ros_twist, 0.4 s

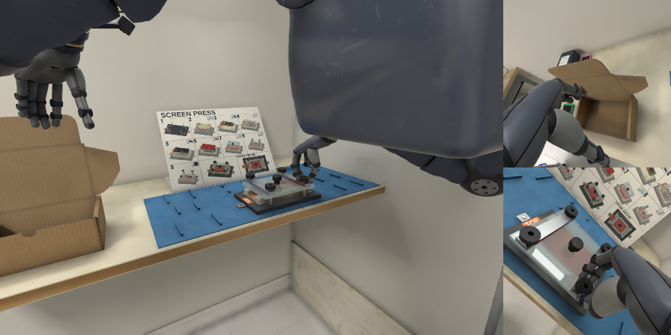R 425 -166 70, 0 0 -100, 98 21 0, 19, tips 13 30 124, 24 65 125, 5 63 124, -10 43 56, -22 42 51. L 462 374 267, 0 0 -100, -81 -58 0, 96, tips 15 12 123, 21 -106 124, 4 -106 125, -13 -107 122, -28 -104 102. Camera -114 298 301, 85 -45 -27, -48 -88 -3

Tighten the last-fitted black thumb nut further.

right_twist: {linear: {x: 0.000, y: -0.001, z: -0.001}, angular: {x: 0.00, y: 0.00, z: -1.14}}
right_gripper: {position: 0.004}
right_thumb: {thumb_x: 0.002, thumb_y: -0.003, thumb_z: 0.002}
right_index: {index_x: 0.000, index_y: 0.000, index_z: 0.000}
right_middle: {middle_x: 0.000, middle_y: 0.000, middle_z: 0.000}
right_ring: {ring_x: 0.000, ring_y: 0.000, ring_z: 0.000}
right_little: {little_x: 0.000, little_y: 0.000, little_z: 0.000}
left_twist: {linear: {x: 0.000, y: 0.000, z: 0.000}, angular: {x: 0.00, y: 0.00, z: 0.00}}
left_gripper: {position: 0.096}
left_thumb: {thumb_x: 0.000, thumb_y: 0.000, thumb_z: 0.000}
left_index: {index_x: 0.000, index_y: 0.000, index_z: 0.000}
left_middle: {middle_x: 0.000, middle_y: 0.000, middle_z: 0.000}
left_ring: {ring_x: 0.000, ring_y: 0.000, ring_z: 0.000}
left_little: {little_x: 0.000, little_y: 0.000, little_z: 0.000}
